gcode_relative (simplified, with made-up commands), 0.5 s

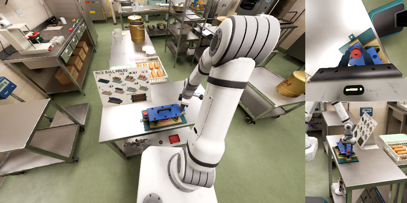R 463 -46 105, 0 0 -100, -97 24 0, 41. Camera -1 154 735, 62 3 -78, 5 -100 0

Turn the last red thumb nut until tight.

G91 G1 X-0.6 Y-0.3 Z0.9 A0.3 B-0.1 C60.2 S40.7
